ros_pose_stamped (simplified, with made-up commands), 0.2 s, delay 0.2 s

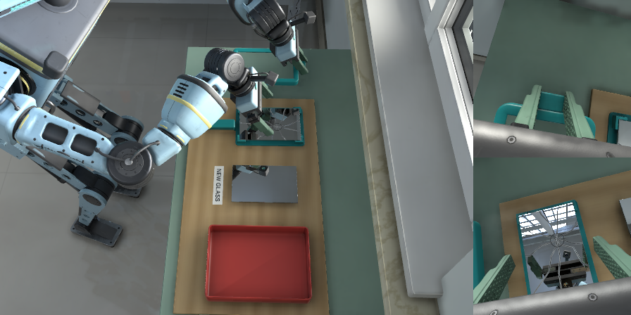R 634 37 854, 50 15 -86, 28 -96 -1, 110. L 681 235 841, 50 13 -85, 27 -96 0, 31. Base. Camera 795 -743 1900, -16 51 -85, 95 30 0
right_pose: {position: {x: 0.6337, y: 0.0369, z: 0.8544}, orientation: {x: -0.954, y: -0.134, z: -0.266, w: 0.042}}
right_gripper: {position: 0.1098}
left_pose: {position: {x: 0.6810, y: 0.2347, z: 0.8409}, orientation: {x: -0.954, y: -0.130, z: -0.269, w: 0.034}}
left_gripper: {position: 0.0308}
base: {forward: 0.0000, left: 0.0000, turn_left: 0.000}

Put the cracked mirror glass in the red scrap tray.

right_pose: {position: {x: 0.6355, y: 0.0375, z: 0.8528}, orientation: {x: -0.953, y: -0.133, z: -0.268, w: 0.042}}
left_pose: {position: {x: 0.6809, y: 0.2346, z: 0.8410}, orientation: {x: -0.954, y: -0.130, z: -0.268, w: 0.034}}
left_gripper: {position: 0.0000}
base: {forward: 0.0000, left: 0.0001, turn_left: 0.000}
